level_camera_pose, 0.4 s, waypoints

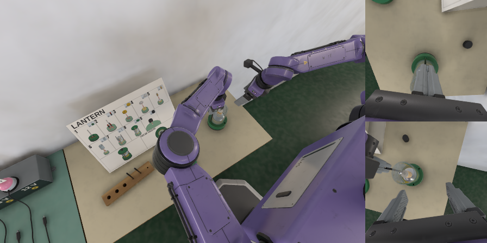R 248 600 446, -28 94 20, 59 0 81, 82. L 113 660 407, 0 100 0, -29 0 96, 4. Base. Camera 814, -3 88 47, 100 3 0
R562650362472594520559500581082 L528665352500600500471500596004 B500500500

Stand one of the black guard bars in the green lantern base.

L529670352498600500471500596000
